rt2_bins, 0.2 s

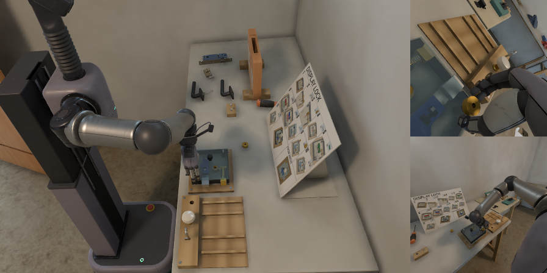R 395 -117 861, 0 0 -100, 7 -100 0, 31, tips 12 17 104, 20 61 106, 5 61 106, -8 34 55. Base. Camera 525 -853 1778, -8 71 -70, 100 2 -9

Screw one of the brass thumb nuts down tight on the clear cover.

0 129 128 128 127 128 208 156 128 128 128 128 128 128 128 128 128 128 128 128 128 128 128
